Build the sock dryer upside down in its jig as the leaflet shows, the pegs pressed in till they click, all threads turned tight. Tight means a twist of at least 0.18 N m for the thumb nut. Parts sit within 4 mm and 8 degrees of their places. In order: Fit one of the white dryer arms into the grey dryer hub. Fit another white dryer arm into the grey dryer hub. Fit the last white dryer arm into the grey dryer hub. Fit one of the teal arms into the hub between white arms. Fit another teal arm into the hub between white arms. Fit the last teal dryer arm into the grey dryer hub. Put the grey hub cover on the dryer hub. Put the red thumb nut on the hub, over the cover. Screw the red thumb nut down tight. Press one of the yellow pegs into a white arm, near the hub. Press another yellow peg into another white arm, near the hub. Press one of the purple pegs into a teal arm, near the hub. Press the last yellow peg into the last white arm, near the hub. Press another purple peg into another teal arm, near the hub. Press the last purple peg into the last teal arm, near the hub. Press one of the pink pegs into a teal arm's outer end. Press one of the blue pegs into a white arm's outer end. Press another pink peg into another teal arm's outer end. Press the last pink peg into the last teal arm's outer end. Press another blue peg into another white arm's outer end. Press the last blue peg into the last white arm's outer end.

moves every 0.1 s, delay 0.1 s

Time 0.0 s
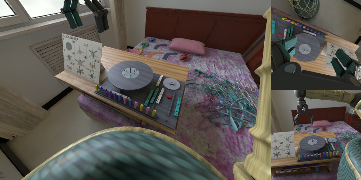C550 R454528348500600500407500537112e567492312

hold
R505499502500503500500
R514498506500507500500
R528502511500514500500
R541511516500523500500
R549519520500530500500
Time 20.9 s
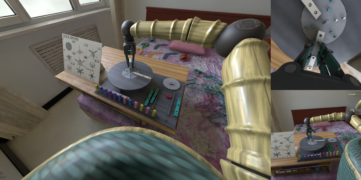C550 R487602404500600500400500495017e583533333

R501506500
R500504500
hold
hold
R500500499
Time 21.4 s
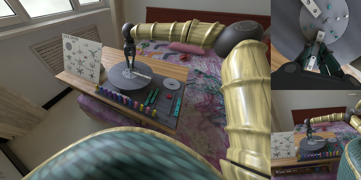C550 R487604405500600500400500497017e583534333

hold
R500500500500500500510
R500500500500500500509
hold
hold
R500498500
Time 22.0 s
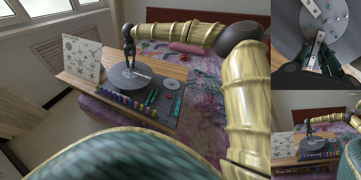C550 R487604404499600500400499497027e583534333

R500489500
R499477500
R498468498500503500500
R496466494500507500500
R490472481501514499500
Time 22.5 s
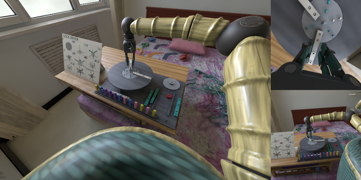C550 R487596404499600500400499499027e583530331

R482480468502522499540
R475488457502531499540e492466486
R472495452502537500540e488463484
R472500452502540500528
R474503454503541501500
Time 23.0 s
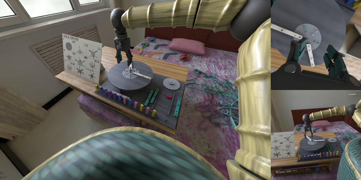C550 R476587386501600504411499545072e579514325

R475507455503541501500
R474509455503541502500e473466481
R473512455503542502500e468465479
R474514456503542502500e464466478
R475520456504541503500e459469477
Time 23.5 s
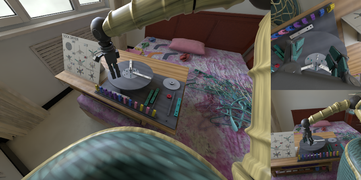C550 R461591359504600509476492597080e561491312

R476525457504540503500e455472476
R479530463503535503500e456481481
R484535473503528503500e469499498
R491536486502519502500e489519518
R498533496501510501500e499525524
